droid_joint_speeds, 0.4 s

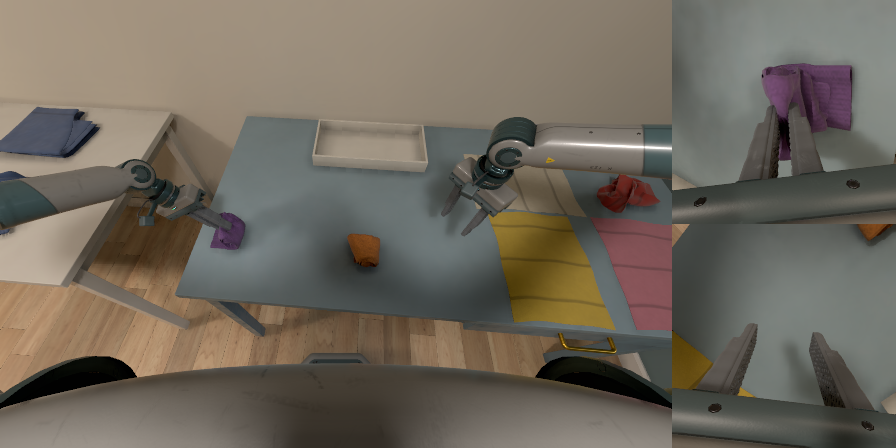R joints 86 57 -108 119 -103 72 -59, 503 -312 988, 1 0 -100, 84 55 1, 60. L joints 64 61 -96 89 111 -48 12, 549 335 884, 0 -51 -86, -1 86 -51, 11. Torso joints 871. Base. Head 0 58. Camera 125 0 1581, 53 0 -85, 0 -100 0

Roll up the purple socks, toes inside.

[0.00, 0.00, 0.00, 0.00, 0.00, 0.00, 0.00, 0.53, -0.34, -0.02, 0.30, -0.39, 0.63, -0.15, -0.72, 0.96, 0.000, 0.000, 0.000, 0.000, 0.00, 0.00]
